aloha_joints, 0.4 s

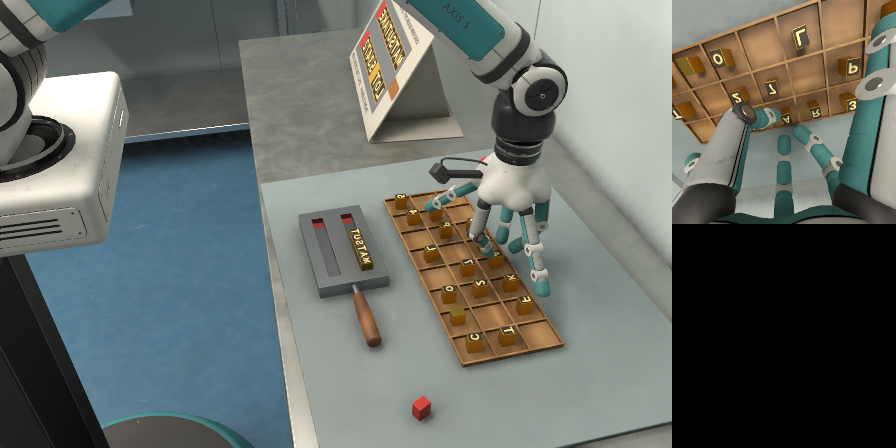R joints 5 53 79 -1 49 -27, 681 -55 58, -4 -2 -100, 92 39 -4, 25, tips 0 -21 147, 113 -37 129, 12 16 147, -12 17 147, -112 -37 130. Torso joints 760. Base. Camera 345 -717 656, 11 78 -61, 98 -17 -4
[0.081, 0.932, 1.384, -0.025, 0.858, -0.468, 0.16, 0.000, -0.021, 0.147, 0.113, -0.037, 0.129, 0.012, 0.016, 0.147, -0.012, 0.017, 0.147, -0.112, -0.037, 0.130, 0.760, 0.000, 0.000, 0.000]

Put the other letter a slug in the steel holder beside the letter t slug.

[0.068, 0.965, 1.378, -0.027, 0.833, -0.471, 0.14, 0.000, -0.019, 0.147, 0.113, -0.037, 0.129, 0.011, 0.014, 0.147, -0.011, 0.015, 0.147, -0.112, -0.037, 0.130, 0.760, 0.000, 0.000, 0.000]
